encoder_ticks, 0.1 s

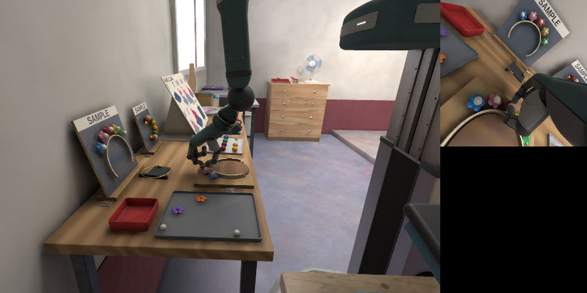R joints 1 76 111 -42 -5, 499 4 22, -3 -5 -100, 100 5 -4, 1, tips 18 34 108, 19 55 107, 7 45 63. Torso joints 864. Base. Camera 340 659 327, 15 -93 -34, -99 -17 1
2059,2916,3307,1570,1989,1,18,34,108,19,55,107,7,45,63,864,0,0,2048

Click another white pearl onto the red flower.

2060,2916,3308,1569,1989,1,18,40,105,20,50,105,7,45,63,864,0,0,2048
